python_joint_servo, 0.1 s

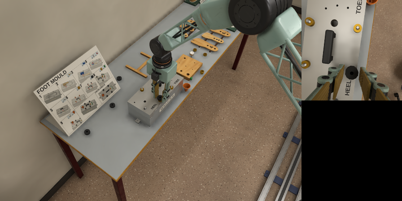R joints 11 51 89 0 40 79, 884 -169 153, 0 0 -100, -100 1 0, 39. Torso joints 204. Base. Camera 428 548 1187, 36 -50 -79, -81 -59 1
arm.servo_j([0.195, 0.895, 1.551, -0.001, 0.698, 1.387])
arm.gripper.move(0.039)
torso.move(0.204)
base.move(0.000, 0.000, 0.000)

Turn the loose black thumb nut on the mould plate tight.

arm.servo_j([0.195, 0.896, 1.551, -0.002, 0.697, 1.022])
